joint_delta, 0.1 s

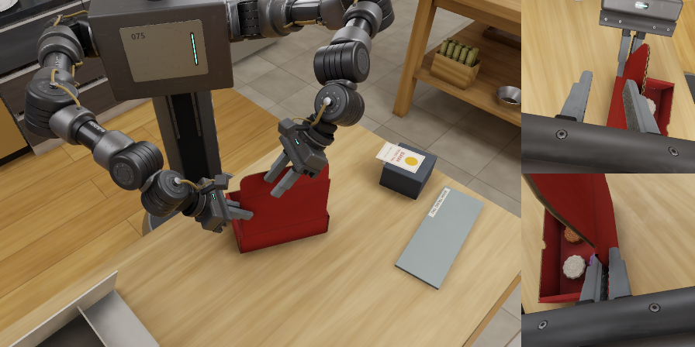R joints 99 -1 -113 58 -22 43 -98, 615 146 162, -15 75 -64, 99 16 -4, 4. L joints 120 38 -117 81 -43 43 -110, 637 208 271, 14 -63 -77, -99 -14 -6, 36. Torso joints 657. Base. Camera 1230 106 938, -68 9 -73, 16 99 -3

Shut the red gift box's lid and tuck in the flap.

R498499499492500504501496 L484504511522486524538501
